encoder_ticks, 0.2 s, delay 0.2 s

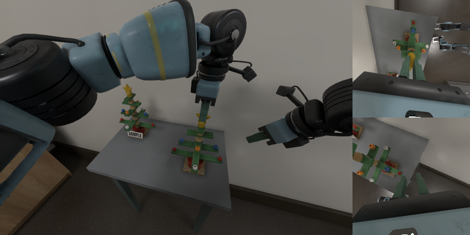R joints 150 69 -108 132 -94 68 43, 464 -253 1015, 46 19 -87, 39 -92 0, 26. L joints 139 -5 -87 65 -73 100 -38, 497 -86 1077, 0 1 -100, -94 34 0, 9. Torso joints 383. Base. Head 0 38. Camera 209 0 1298, 79 0 -62, 0 -100 0
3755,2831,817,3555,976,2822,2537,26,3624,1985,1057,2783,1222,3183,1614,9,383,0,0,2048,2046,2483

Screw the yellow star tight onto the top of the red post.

3754,2831,817,3555,976,2822,2536,26,3596,1985,1102,2783,1182,3208,1087,0,383,0,0,2048,2046,2483
